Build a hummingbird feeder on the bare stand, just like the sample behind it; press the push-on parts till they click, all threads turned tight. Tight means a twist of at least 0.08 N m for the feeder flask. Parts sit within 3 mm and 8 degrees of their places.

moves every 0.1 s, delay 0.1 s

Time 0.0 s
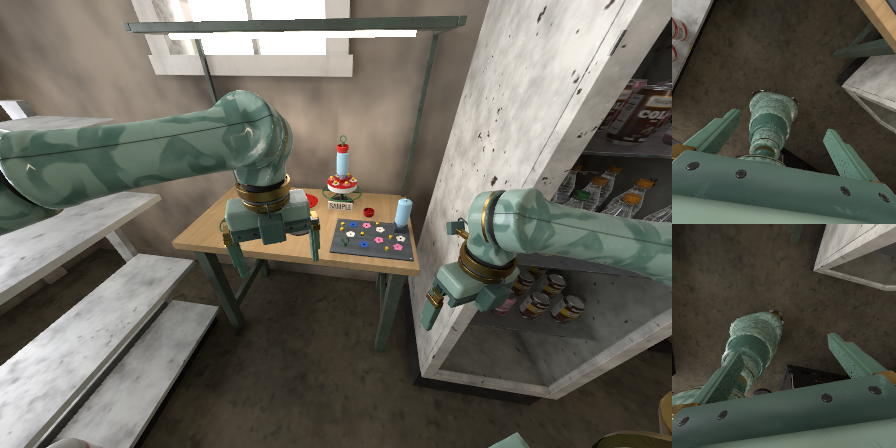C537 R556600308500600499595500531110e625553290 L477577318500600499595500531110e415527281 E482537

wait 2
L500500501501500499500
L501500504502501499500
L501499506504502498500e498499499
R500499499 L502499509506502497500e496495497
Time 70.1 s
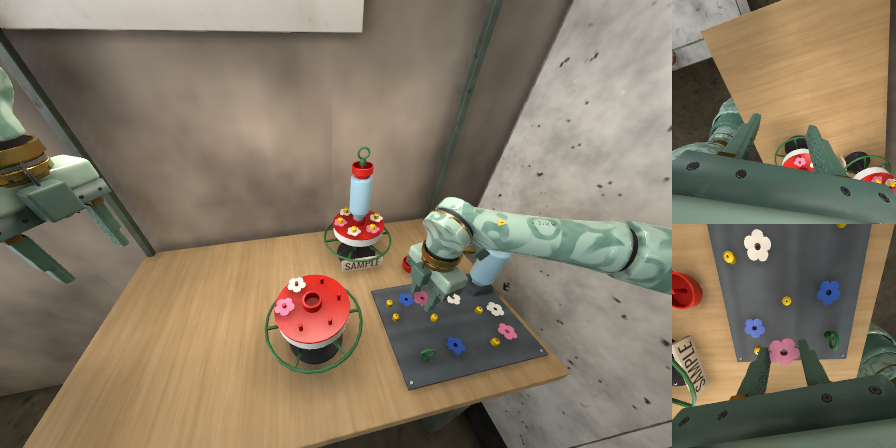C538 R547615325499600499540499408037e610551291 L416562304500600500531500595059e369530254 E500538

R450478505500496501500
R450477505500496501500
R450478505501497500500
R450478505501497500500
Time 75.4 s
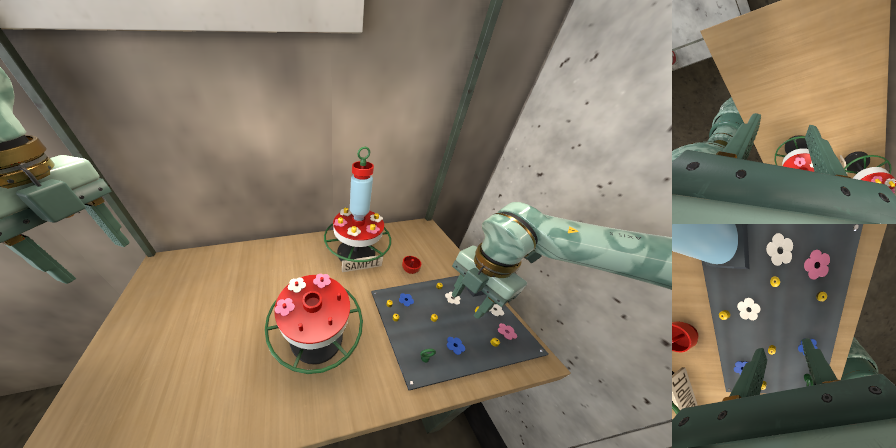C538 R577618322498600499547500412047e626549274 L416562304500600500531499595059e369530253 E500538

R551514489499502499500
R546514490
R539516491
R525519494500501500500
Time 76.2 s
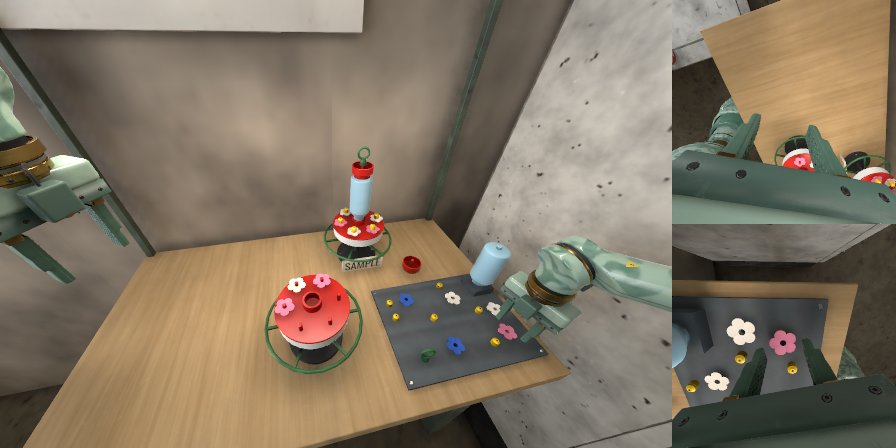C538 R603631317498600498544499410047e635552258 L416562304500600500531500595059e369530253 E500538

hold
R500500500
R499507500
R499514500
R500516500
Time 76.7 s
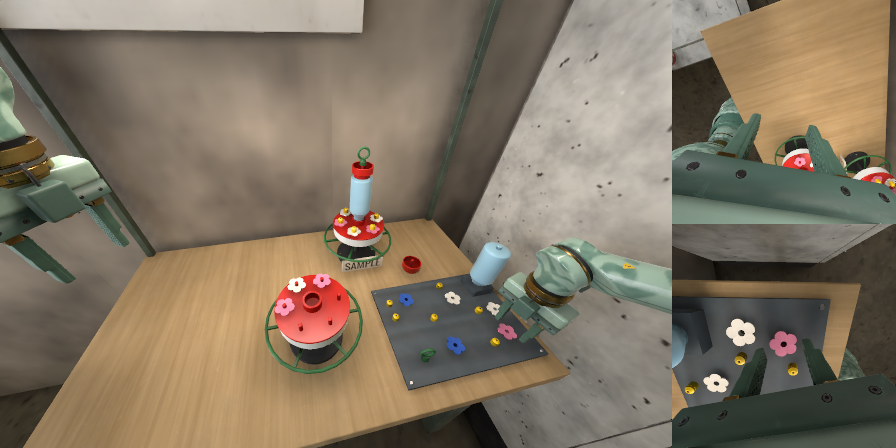C538 R603633317498600498544499410047e635552258 L416562304500600500531499595059e369530254 E500538

R500513500
R500508499
hold
hold
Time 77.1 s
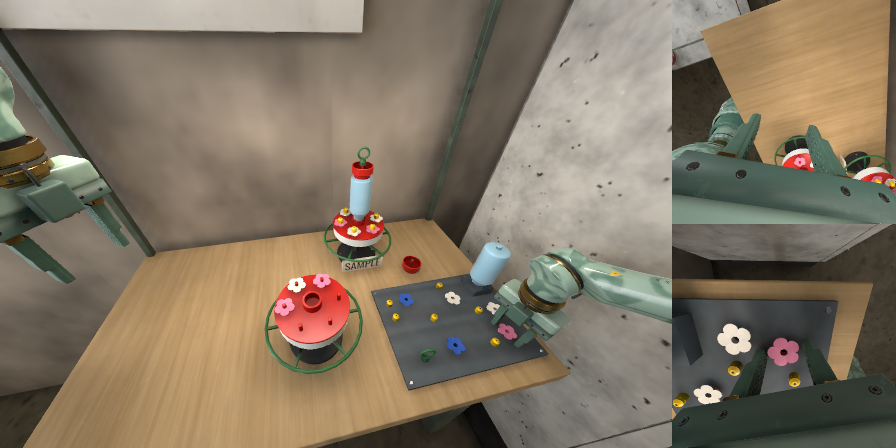C538 R603638317498600498544499410047e634554259 L416562304500600500531500595059e369530253 E500538

R500499500500500500460
R500499500500500500460
R500499500500500500460
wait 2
R500500499501500500460
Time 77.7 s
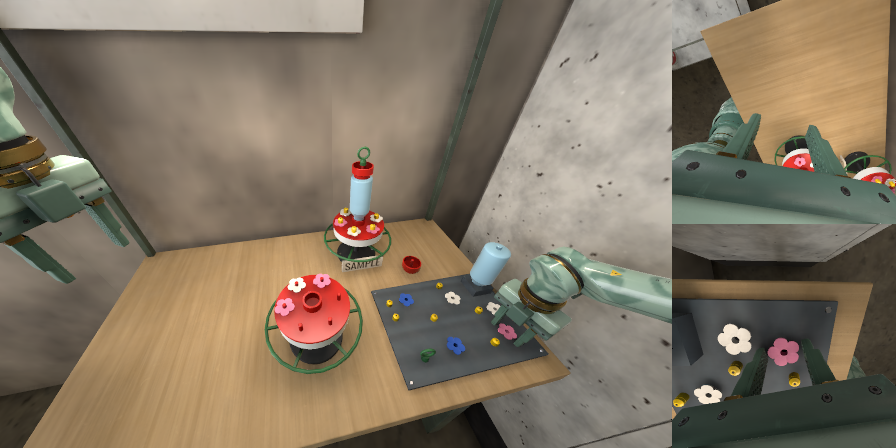C538 R603638317498600498544499410037e634554259 L416562304500600500531500595059e369530253 E500538

R500500499501500500490
R500500499500500500490
R499497500500500500490
R499486500
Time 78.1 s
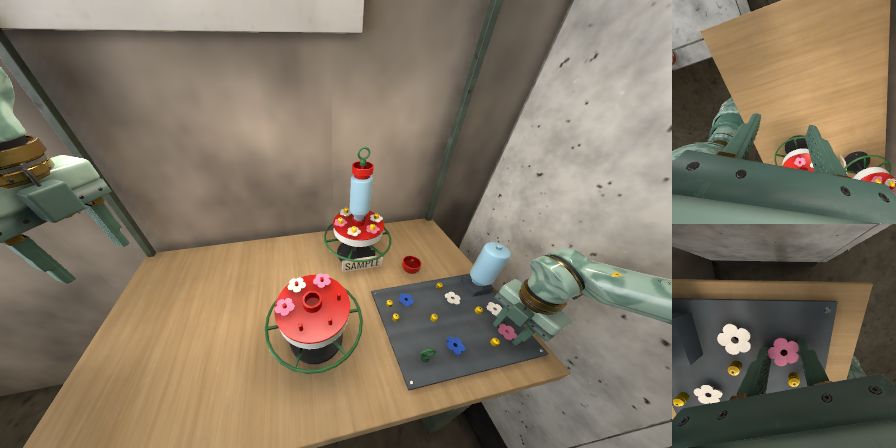C538 R603638317498600499543500410037e634554259 L416562304500600500531499595059e369530254 E500538

R495473500500501500500
R481467498500504500500
R466468496499507500500
R455474495499509500500
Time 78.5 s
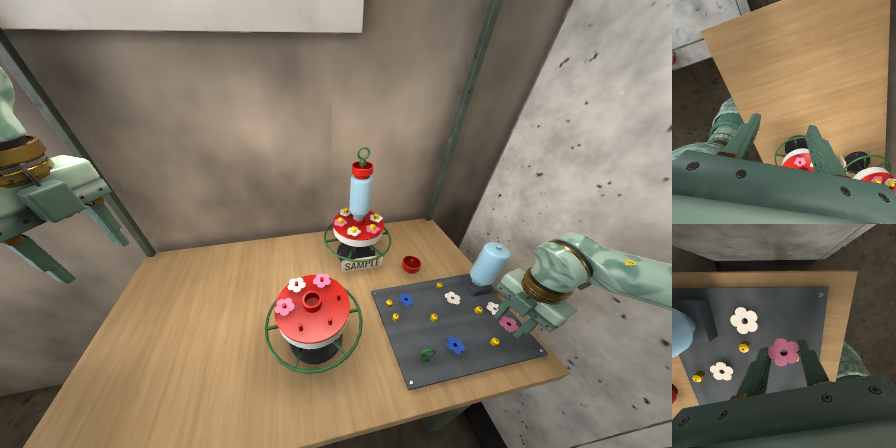C538 R597627317499600499540500408037e635551258 L416562304500600500531499595059e369530254 E500538

R449478494500510500500
R446481494500510500500
R445482494500509500500
R445483494500509501500e480497533
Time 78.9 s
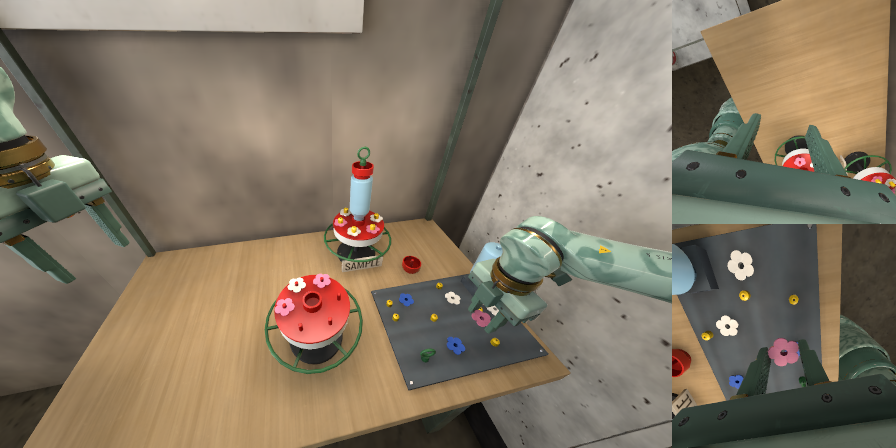C538 R576618314499600499526499404037e631551266 L416562304500600500531500595059e369530254 E500538

R445482494500510501500
R446482494500510501500
R446482494500509500500
R446483493500509500500
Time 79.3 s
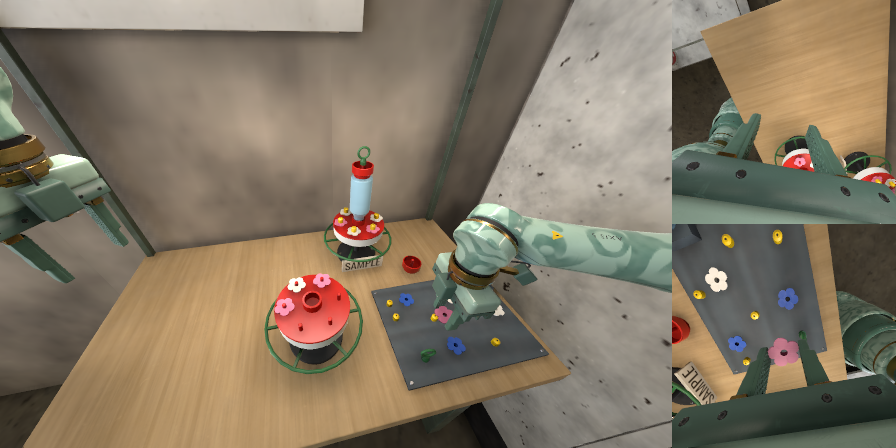C538 R553610311499600499512499401037e621549280 L416562304500600500531500595059e369530253 E500538

R446483494500509501500
R446482494500510501500
R446482493500510501500
R446482493500509501500
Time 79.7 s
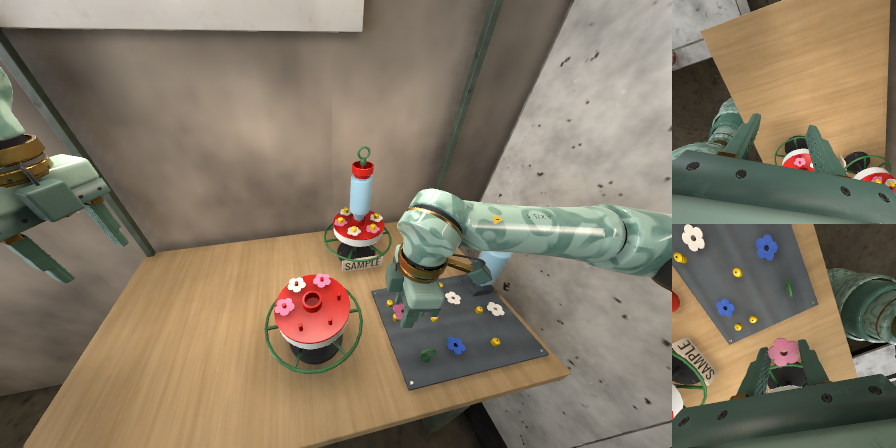C538 R530603308499600499498499400037e604548295 L416562304500600500531500595059e369530253 E500538

R447483493500509501500
R450485494500508500500
R456489495500507500500
R467496496500506501500
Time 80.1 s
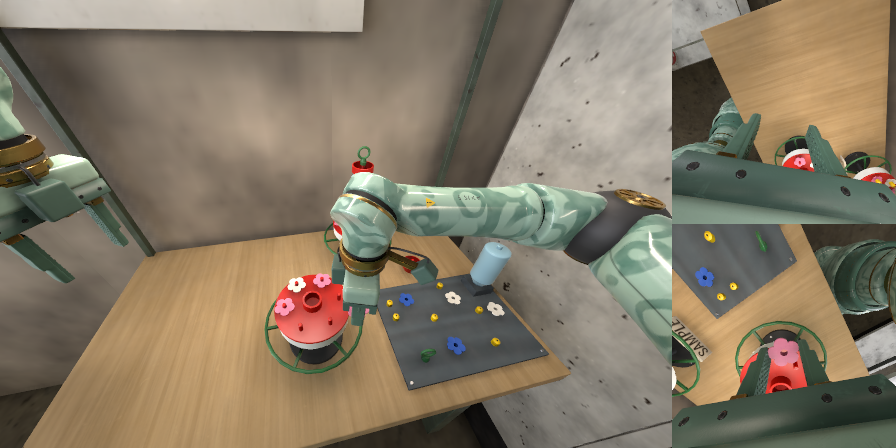C538 R509596306500600498486498401037e583546304 L416562304500600500531500595059e369530253 E500538

R479504497
R490505499501501501500
hold
hold
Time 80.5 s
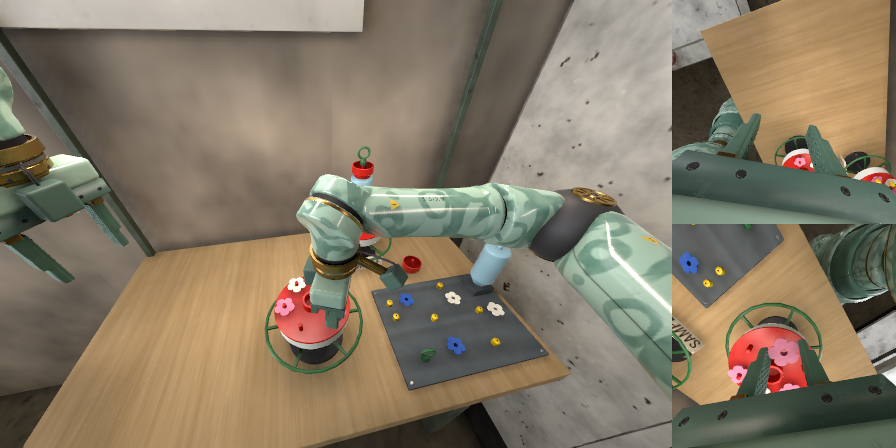C538 R501597305499600499481499402037e573546306 L416562304500600500531500595059e369530253 E500538

hold
hold
R496505501500501500500
R492510502
R493511502500501499500
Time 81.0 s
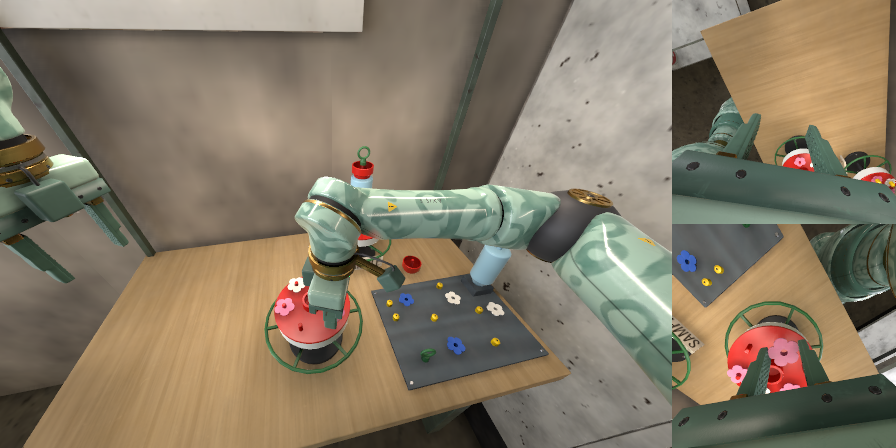C538 R500598305499600499481498402037e573547306 L416562304500600500531499595059e369530253 E500538

R497509500
R501507499
R502506499500500501500
R501506500
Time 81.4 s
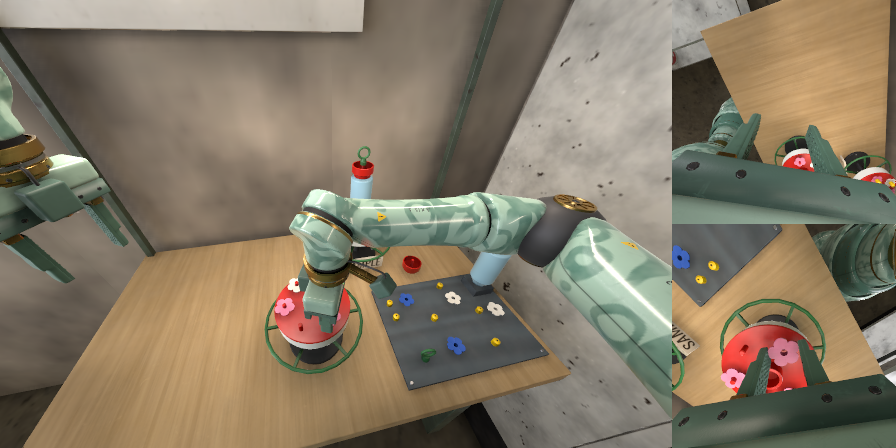C538 R498602305500600499480499402037e571549306 L416562304500600500531500595059e369530253 E500538

R500505500
R500503500
R500501499
hold
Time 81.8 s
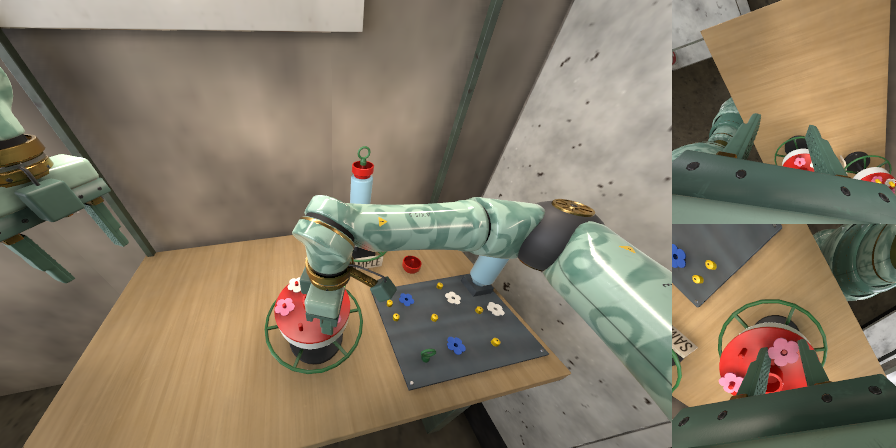C538 R499604305499600499480498402037e571551306 L416562304500600500531500595059e369530253 E500538

hold
R500505500
R500510500
R501508499e500509499
R501502499500500500510
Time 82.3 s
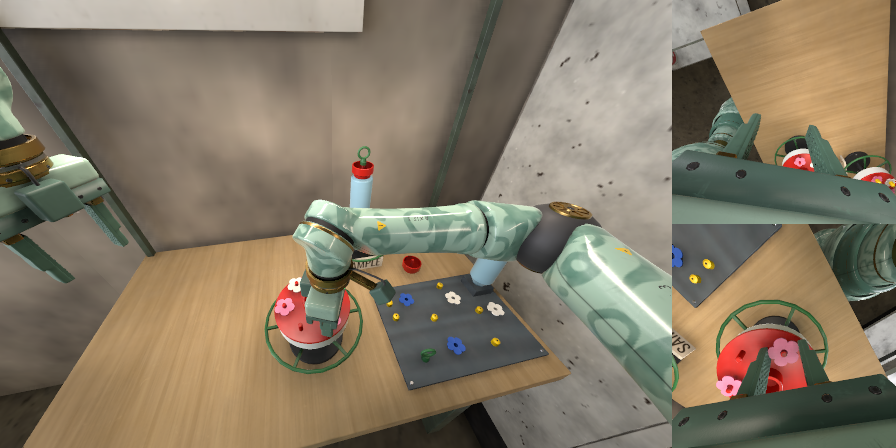C538 R499606305499600498480498402037e571552306 L416562304500600500531499595059e369530253 E500538

R500501499500500500509
R500501500
hold
R502498500
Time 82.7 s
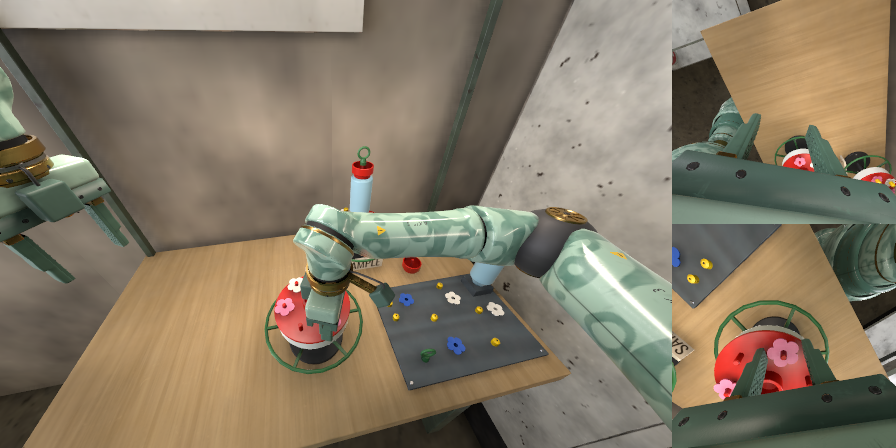C538 R499607305499600499480498402046e571554306 L416562304500600500531500595059e369530253 E500538

R508492498
R517485497500499499500
R531484498500495499500
R541488500500492498500
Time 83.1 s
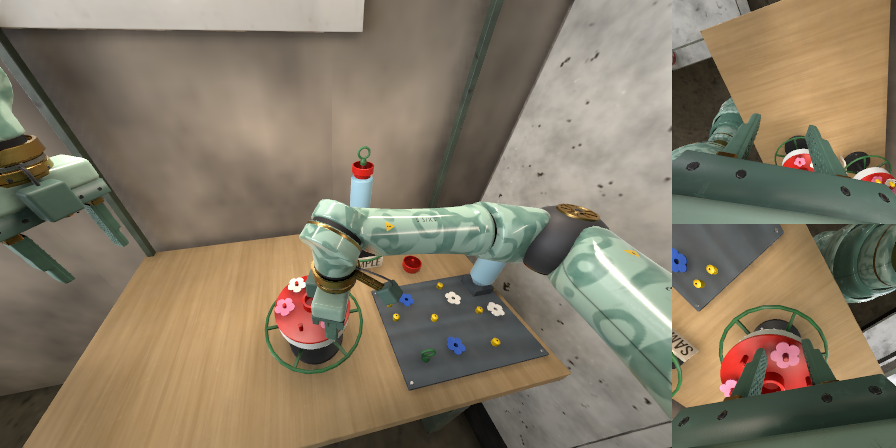C538 R502604305499600499481499402046e575551306 L416562304500600500531500595059e370530253 E500538

R547499508500490497500
R548508518500489497500
R548514523500489497500
R548516524500489497500
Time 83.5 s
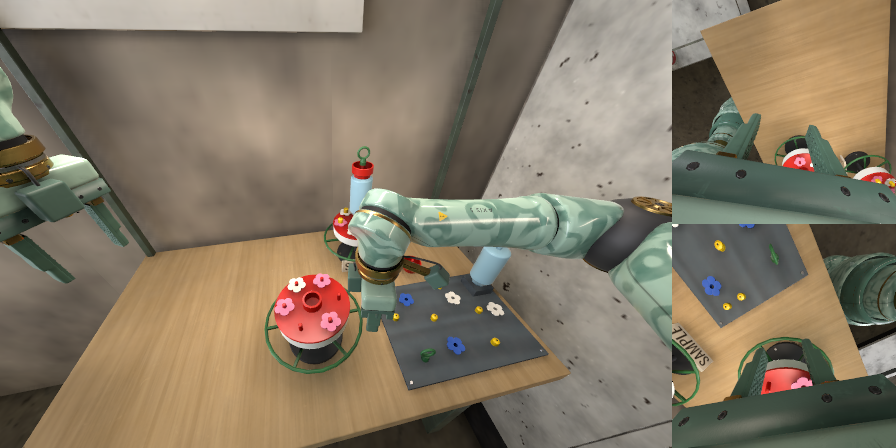C538 R520603309502600500494500400046e591547302 L416562304500600500531499595059e369530253 E500538

R547516523500489497500
R547516523500489497500e528502483
R547516523501489497500e525503483
R547516523501489497500e522502484
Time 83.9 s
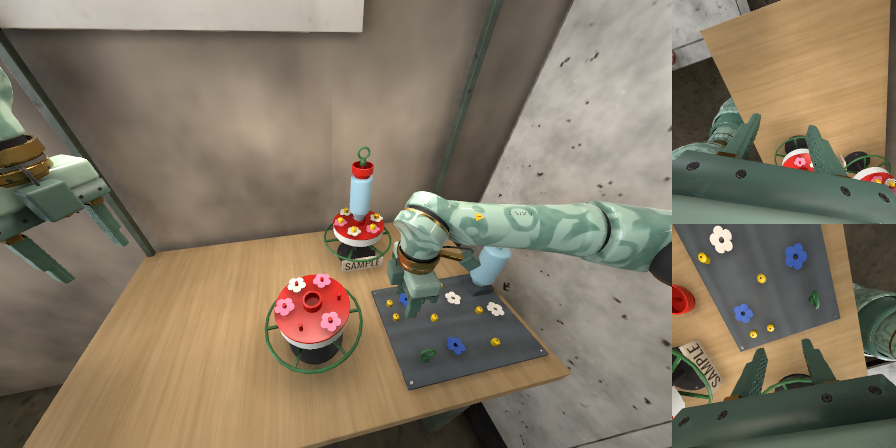C538 R538609318505600500509500400046e605547295 L416562304500600500531499595059e369530253 E500538

R547516523501489497500
R547516523501489497500
R546516523501489497500
R545516523500490497500
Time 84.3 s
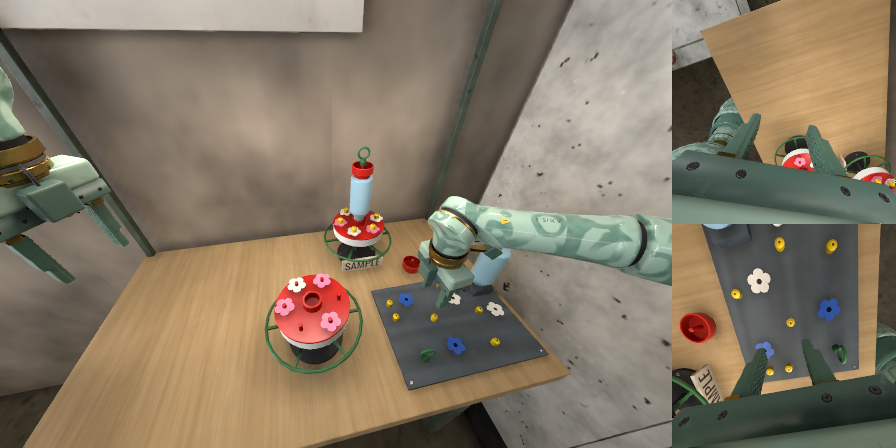C538 R560617329509600502527500404046e613548288 L416562304500600500531499595059e369530253 E500538

R541517520500490497500
R534518517501491497500
R522520511501494498500
R511520505501497499500
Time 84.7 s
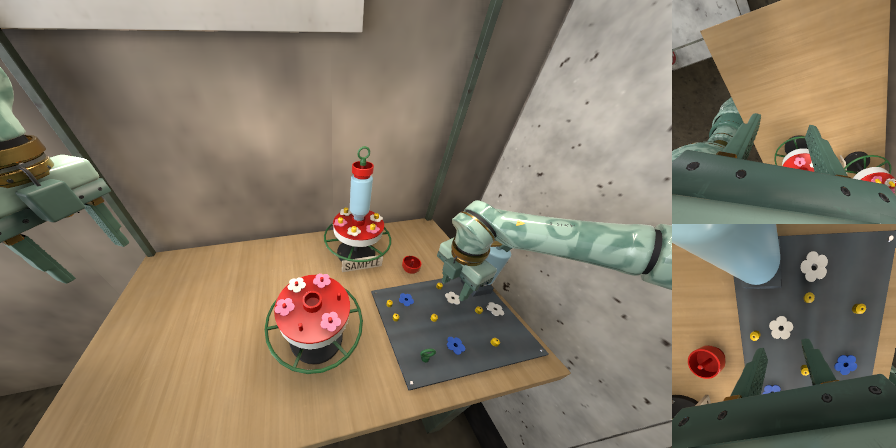C538 R575624337511599504539499408046e617550285 L416562304500600500531499595059e369530253 E500538

R503513501
R500505500500499500500
hold
hold
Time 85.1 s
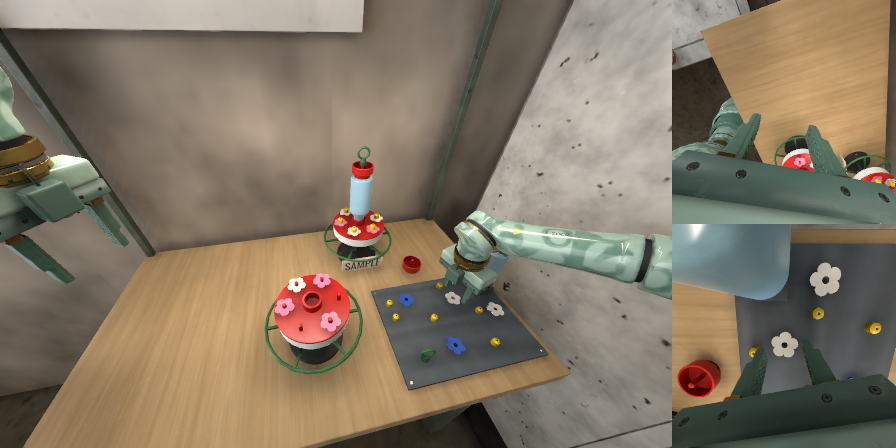C538 R580631340512599505544499410046e617552285 L416562304500600500531500595059e369530253 E500538

R499507499
R499514499
R500517499
R500514500
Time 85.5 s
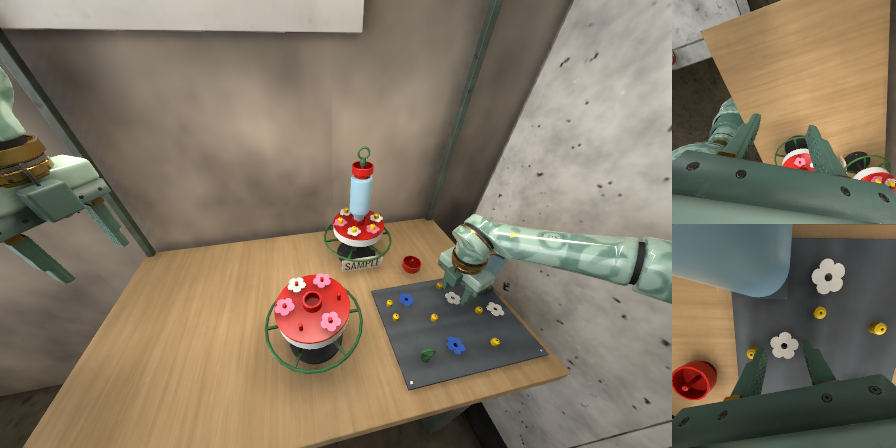C538 R579634339512599505544499410046e616554285 L416562304500600500531499595059e369530253 E500538

R500508499
hold
hold
hold
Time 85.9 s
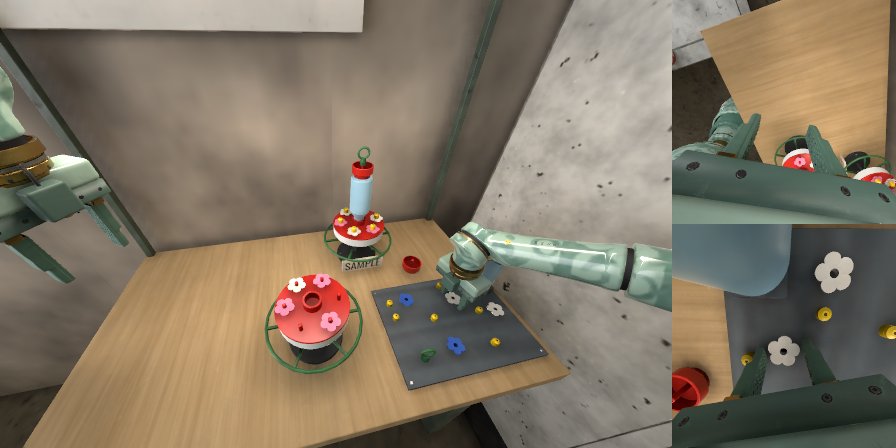C538 R580638339512599505544499410046e615556285 L416562304500600500531499595059e369530253 E500538

R500500500500500500460
R500500500500500500460
R499499500500500500460
R500499499501500500490
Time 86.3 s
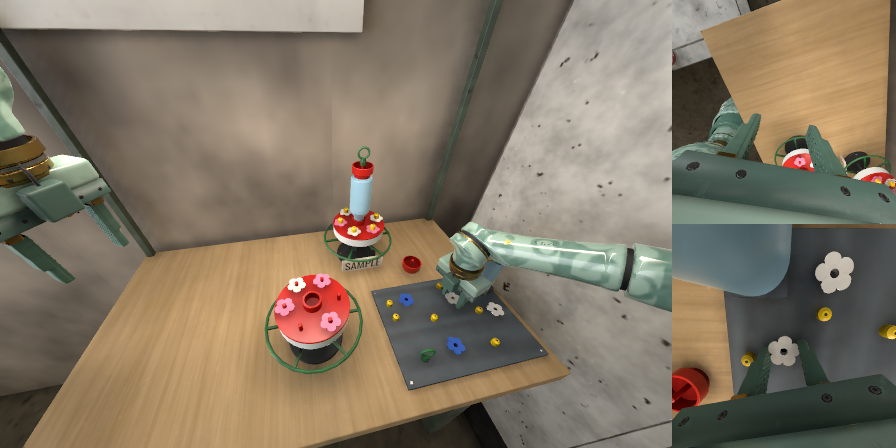C538 R580638339512599505544499410035e615556285 L416562304500600500531500595059e369530253 E500538

R498492499501500500490
R495481498500500500490
R486472495500501500500
R473470489500502500500
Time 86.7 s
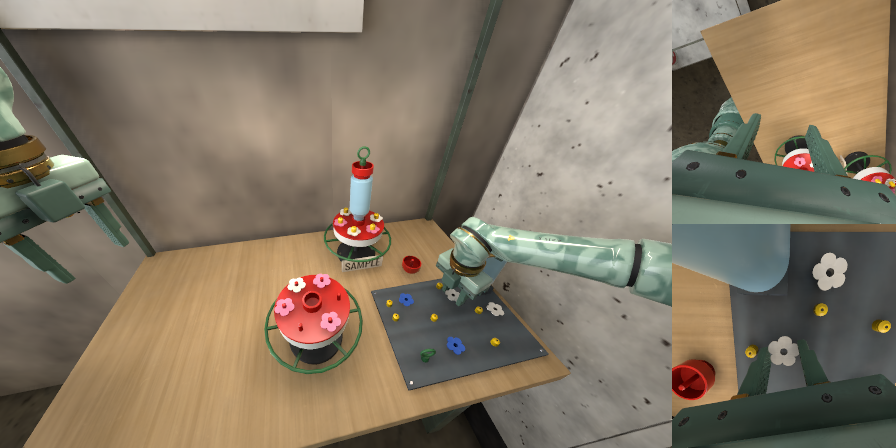C538 R578633339512599506544500410035e616554285 L416562304500600500531500595059e369530253 E500538

R461470485500503500500
R455472483499503500500
R454475482499503500500
R453475481500503500500
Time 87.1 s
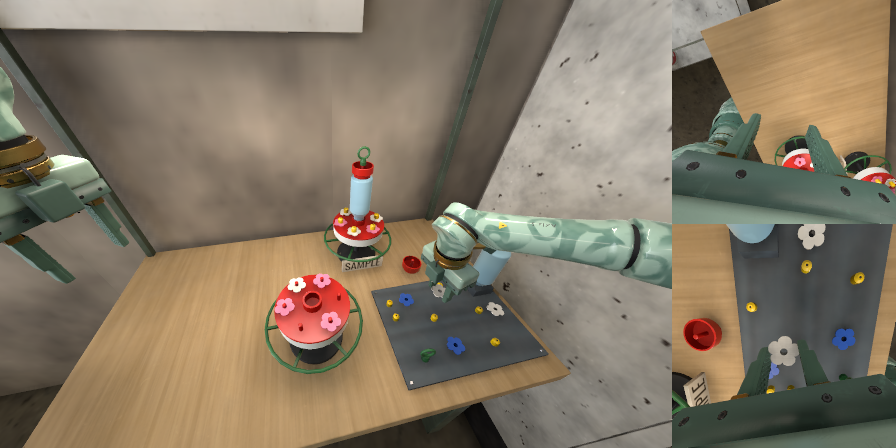C538 R562621332512599505540500408035e613549289 L416562304500600500531500595059e369530253 E500538

R453475481500504500500
R453475481499504500500
R453475482499503500500
R453475482500503501500
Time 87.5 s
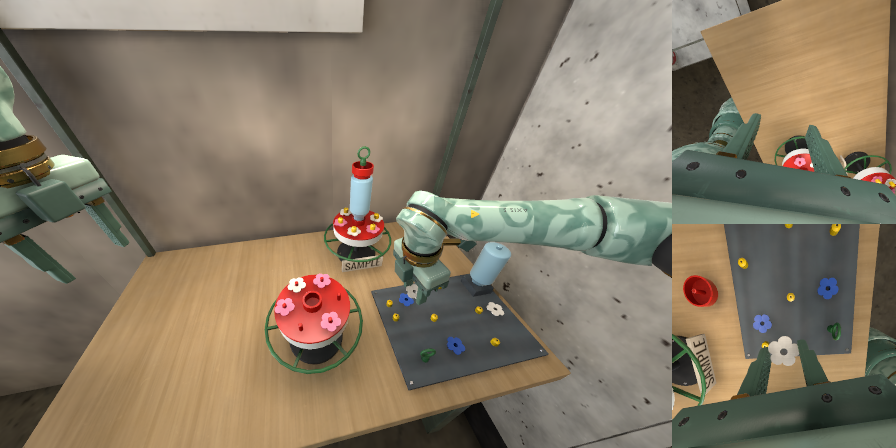C538 R542610324513599504535499406035e603544296 L416562304500600500531500595059e369530253 E500538

R453475482500503501500
R453476481500503500500
R452477481500503500500
R451480481500503501500e458494511
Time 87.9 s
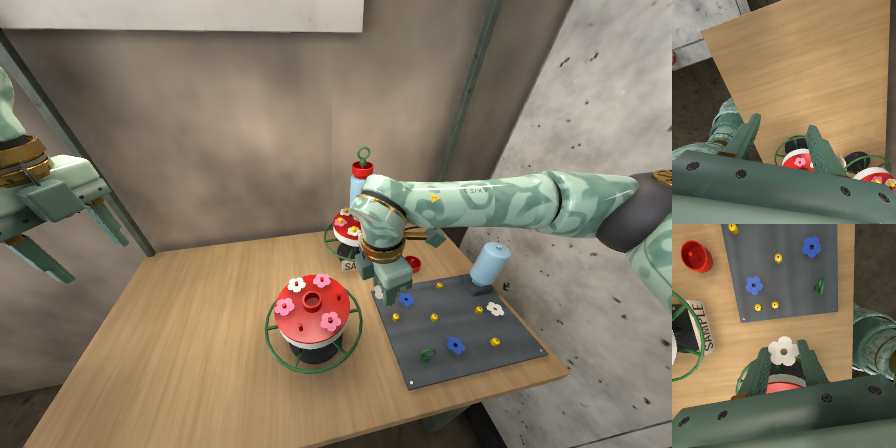C538 R522600317514599503531499405035e588539302 L416562304500600500531500595059e369530253 E500538

R451484481500503501500e455498509
R450489480500503501500
R451494481500503500500
R455498482500502500500
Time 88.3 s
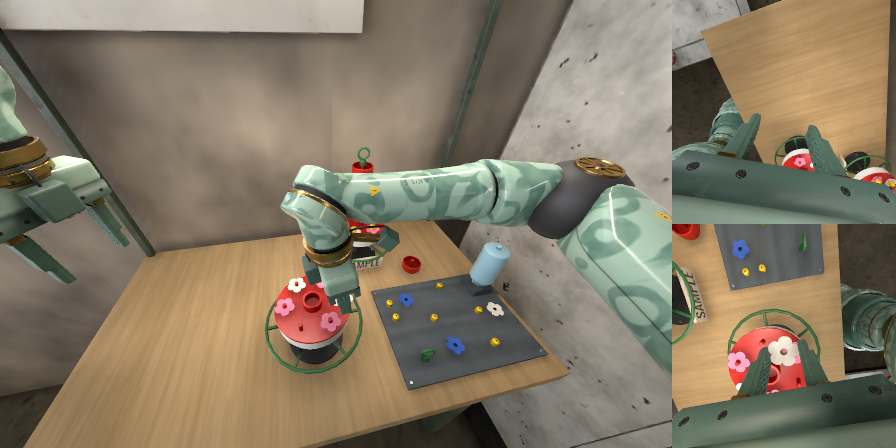C538 R501594309514599503526499404035e568537306 L416563304500600500531500595059e369530254 E500538

R464504486500502501500
R476510491
R488511495
R496506497
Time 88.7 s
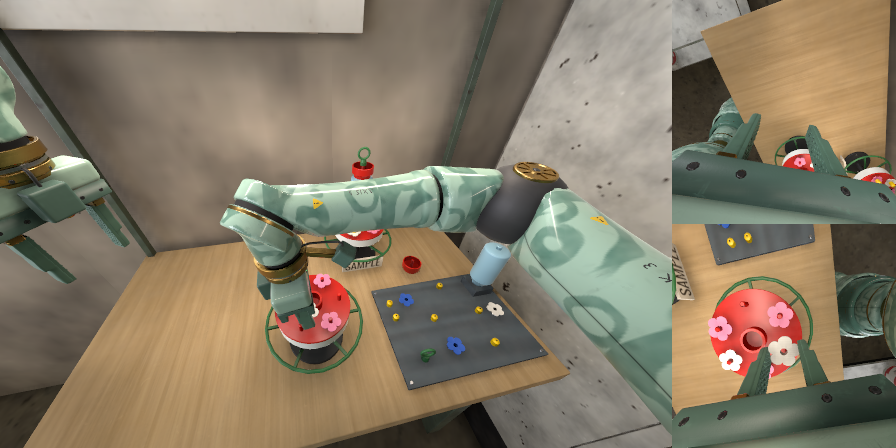C538 R489595304514599502524499403035e553538306 L417563304500600500531500595059e370530254 E500538

hold
hold
R495505499
R490510498
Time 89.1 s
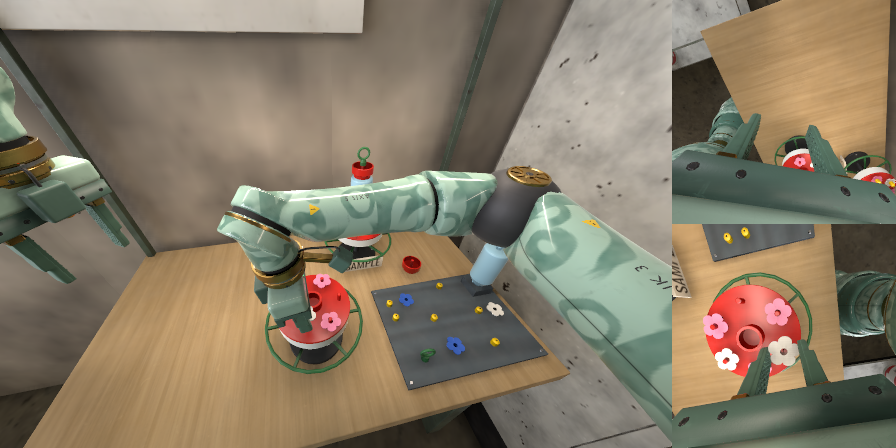C538 R487597303513599502524499403035e552540306 L416563304500600500531499595059e369530254 E500538

R492511498
R497508499
R501507500
R502506500
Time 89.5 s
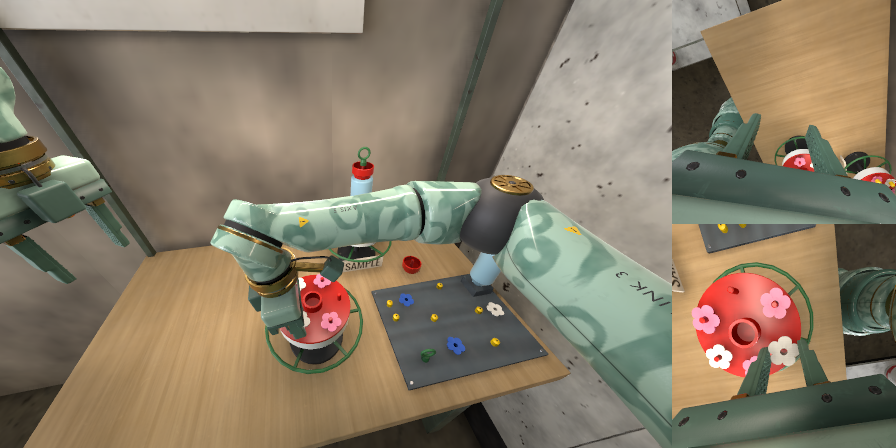C538 R485601302513599502524499403035e549542306 L416563304500600500531500595059e369530253 E500538

R501506500
R500505500
R500503499
R500501499
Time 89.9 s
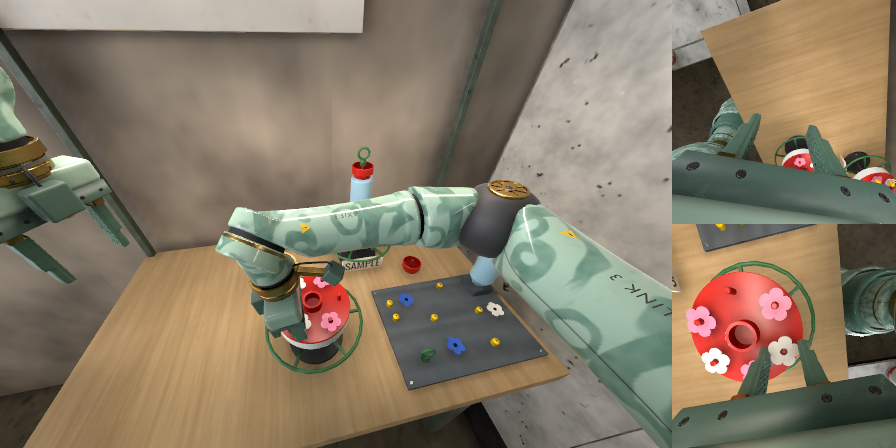C538 R485604302513599502524499403035e549544306 L416563304500600500531499595059e369530253 E500538

hold
hold
R500505500
R500510500e499510500
R500508499
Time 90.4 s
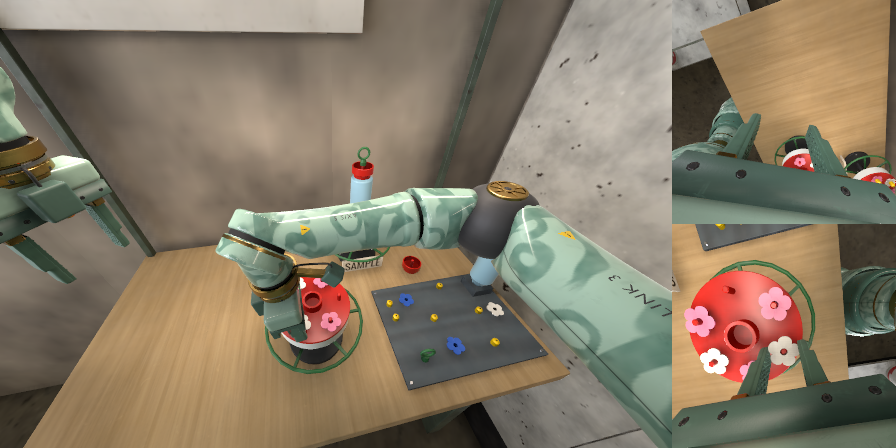C538 R485604302513599502524499403035e549545306 L416563304500600500531499595059e369530253 E500538

R500502499500500500510
R500501499500500500509
hold
hold
